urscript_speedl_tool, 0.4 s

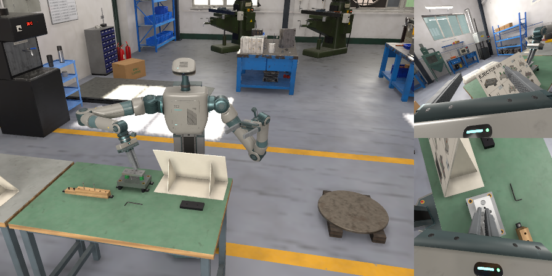R -431 1024 1710, 33 91 -26, -60 -1 -80, 11. L 163 818 1733, -72 7 -69, -68 13 72, 128. Base. Camera 2002, 0 44 90, 100 1 0

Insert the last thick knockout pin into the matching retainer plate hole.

speedl(in_tool([-0.006, 0.000, 0.012, 0.00, 0.00, 0.00]), a=5) # right
rq_move(210) # right
speedl(in_tool([0.000, 0.000, 0.000, 0.00, 0.00, 0.00]), a=5) # left
rq_move(0) # left
set_base([0.000, 0.000, 0.000])
